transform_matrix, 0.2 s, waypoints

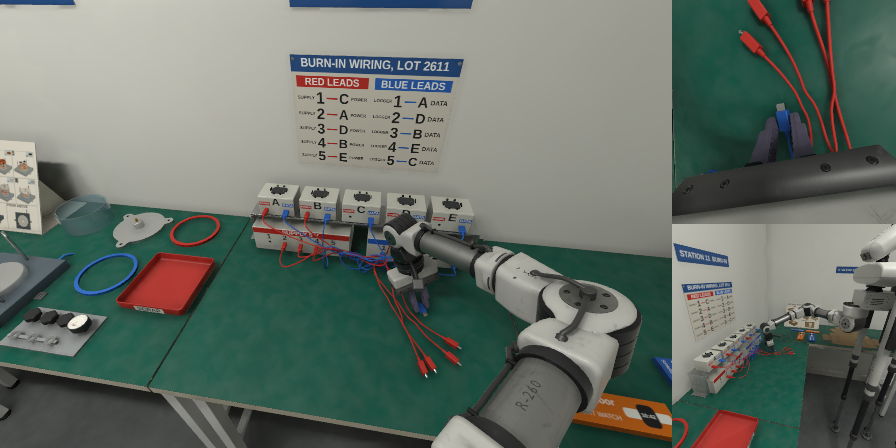R 747 -145 21, -16 -33 -93, -40 88 -25, 18. Base. Head 7 39. Camera 255 11 660, 77 10 -63, 13 -99 0
matrix: -0.902 -0.400 -0.162 0.747 -0.332 0.883 -0.332 -0.145 0.276 -0.246 -0.929 0.021; gripper: 0.018
base: 0.000 0.000 0.000
head: 0.126 0.675

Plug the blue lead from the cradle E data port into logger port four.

matrix: -0.896 -0.405 -0.183 0.747 -0.344 0.892 -0.294 -0.145 0.283 -0.200 -0.938 0.016
